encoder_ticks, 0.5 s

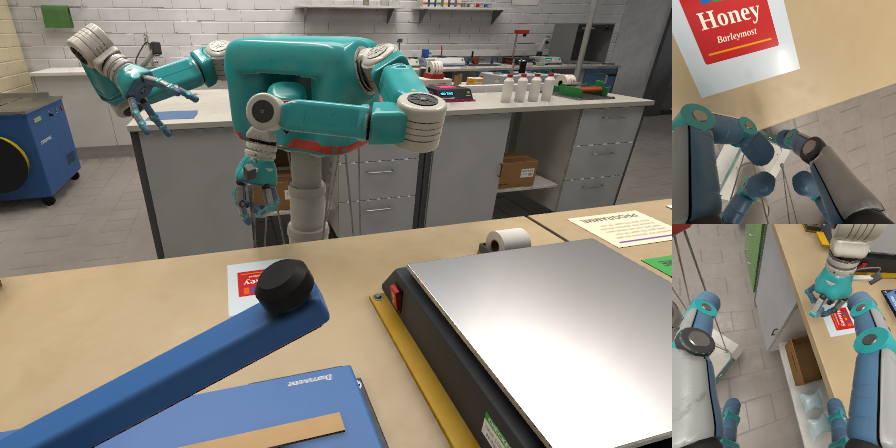R joints 64 36 -32 92 108 -85 71, 445 -47 1130, -22 75 -63, 95 1 -32, 126, tips 0 -73 123, 72 0 123, 0 72 123, -72 0 123. L joints 61 52 -58 109 -116 84 51, 492 198 950, 30 -7 -95, 92 -25 31, 6, tips 0 0 123, 19 0 91, 0 -19 91, -19 0 91. Torso joints 480. Camera 1039 723 1297, -78 -46 -44, -51 86 0
2776,2461,1686,3095,3279,1081,2860,126,0,-73,123,72,0,123,0,72,123,-72,0,123,2743,2635,1389,3289,723,3003,2633,6,0,0,123,19,0,91,0,-19,91,-19,0,91,480

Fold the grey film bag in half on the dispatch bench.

2777,2461,1686,3095,3280,1081,2861,126,0,-73,123,72,0,123,0,72,123,-72,0,123,2875,2641,1196,3286,657,2990,2993,6,0,0,124,19,0,92,0,-20,91,-19,0,92,479
